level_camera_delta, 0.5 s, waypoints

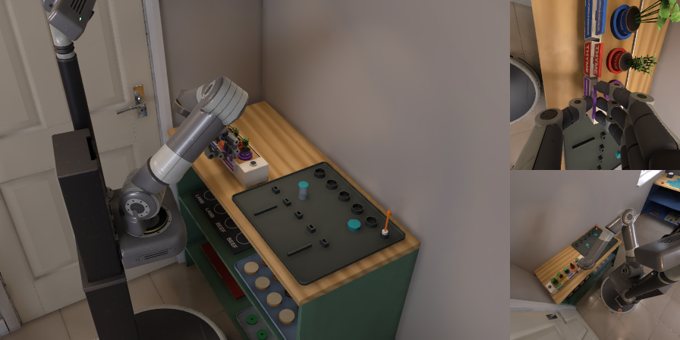R -105 1188 1591, 41 88 24, 76 -47 44, 2, tips 0 -15 176, 30 10 178, 0 10 178, -30 10 178. Base. Camera 1309, 0 62 78, 100 0 0

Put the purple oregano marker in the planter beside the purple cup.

R509504504499500502499t500508497i500496499m500497499r500498499 B500500500
